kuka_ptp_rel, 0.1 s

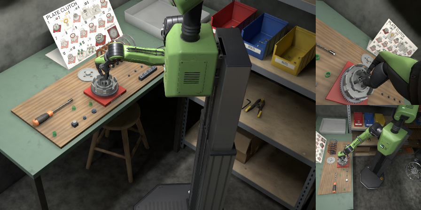R joints -7 34 129 -104 59, 382 -352 982, -7 -4 -100, 62 -78 -1, 10, tips 15 29 124, 15 65 126, 6 44 74, -10 40 66. Torso joints 822. Base. Camera 275 1262 2317, -7 -72 -69, -100 6 4

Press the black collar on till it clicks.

PTP_REL {A1 0.04, A2 0.08, A3 -0.07, A4 0.02, A5 0.01}
GRIP(9.6)
